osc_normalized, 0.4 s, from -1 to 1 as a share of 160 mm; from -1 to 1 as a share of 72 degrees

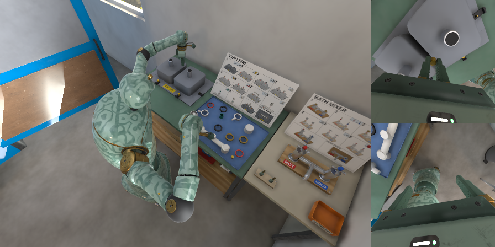R 366 -189 292, 0 0 -100, 0 -100 0, 110. L 413 586 198, 0 -2 -100, -20 -98 1, 15. Base. Camera 314 -567 1067, 5 56 -83, 99 -12 -3

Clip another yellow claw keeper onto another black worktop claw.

[0.000, 0.000, 0.000, 0.000, 0.000, 0.000, -1.00, -0.414, 0.555, -0.005, 0.005, -0.004, -0.145, 1.00, 0.000, 0.000, 0.000]
